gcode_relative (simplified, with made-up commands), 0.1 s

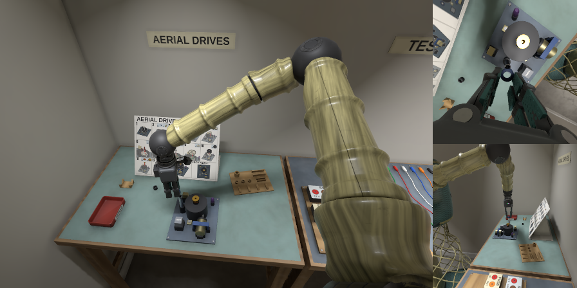R 665 -131 977, -1 0 -100, -94 33 1, 24. Base. Head -27 39. Camera 126 -39 1632, 69 -36 -63, -46 -89 0

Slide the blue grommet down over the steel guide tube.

G91 G1 X-1.0 Y-1.7 Z-6.9 A0.0 B0.0 C0.0 S13.6
